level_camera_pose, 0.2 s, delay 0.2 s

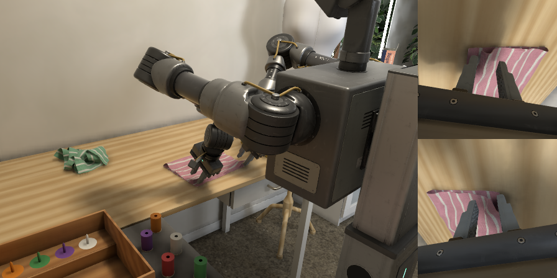R 154 582 1207, -30 87 39, 58 50 -65, 30. L -19 580 1057, -30 87 40, -58 -50 65, 30. Base. Camera 1392, 1 39 92, 100 -4 0
R538645552470587539558550435030 L495645514470587540442450565030 B500500500

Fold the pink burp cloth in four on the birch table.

R540638551474590534563543436030 L494638513474590535445457571030
